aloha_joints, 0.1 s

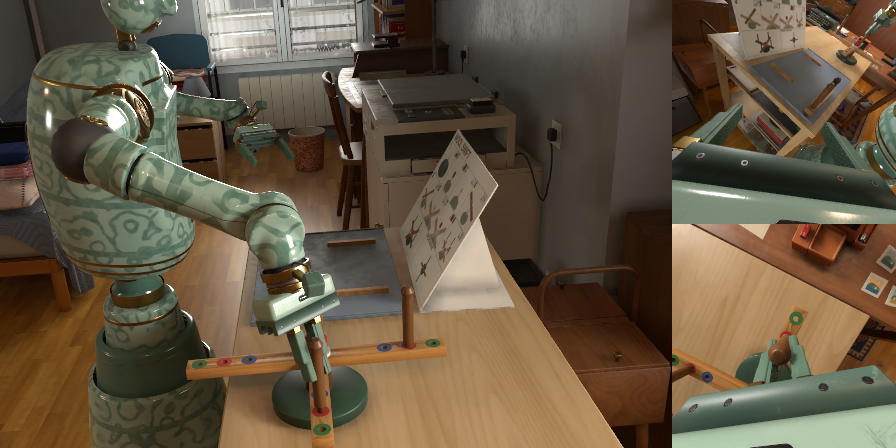R joints 23 99 -40 78 108 -63 -120, 367 -718 940, 19 -25 -95, -82 -57 -1, 16. L joints -42 65 30 122 138 -53 126, 355 307 947, 41 -78 -47, -85 -51 11, 110. Torso joints 324. Base. Camera 320 -1533 1486, 10 92 -38, 99 -13 -6
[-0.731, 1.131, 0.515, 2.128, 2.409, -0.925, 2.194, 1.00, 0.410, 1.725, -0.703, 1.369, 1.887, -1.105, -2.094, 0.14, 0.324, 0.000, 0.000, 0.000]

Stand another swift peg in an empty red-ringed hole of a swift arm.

[-0.731, 1.131, 0.515, 2.128, 2.409, -0.926, 2.193, 1.00, 0.410, 1.721, -0.702, 1.366, 1.885, -1.104, -2.094, 0.00, 0.324, 0.000, 0.000, 0.000]
